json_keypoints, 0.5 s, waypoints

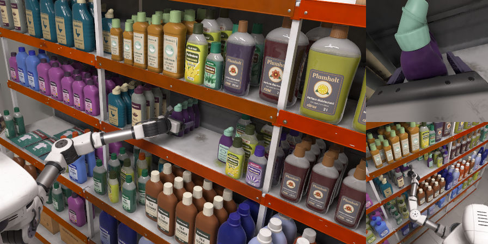R 1045 -59 1128, 99 0 -15, 0 -100 -2, 96. Base. Camera -140 -950 1829, 72 54 -43, 62 -79 4
{"arm": {"points": [926.1, -60.0, 1145.5, 1044.7, -1.6, 1128.7, 1044.9, -117.3, 1126.8]}, "base": [0.0, 0.0, 0.000]}

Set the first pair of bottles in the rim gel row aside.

{"arm": {"points": [930.3, -60.3, 1149.0, 1048.9, -18.4, 1131.3, 1049.0, -101.2, 1130.2]}, "base": [0.1, -0.5, 0.000]}
